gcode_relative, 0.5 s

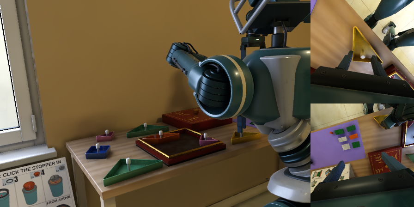R 382 -291 320, 0 0 -100, 0 100 0, 110. L 282 -112 54, 1 0 -100, -52 86 0, 54. Base. Camera -519 725 404, 87 -46 -20, -48 -88 -6

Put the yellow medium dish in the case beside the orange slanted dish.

T2 G91 G1 X0.4 Y0.6 Z-8.3 A-0.2 B0.2 C0.0 S0.9
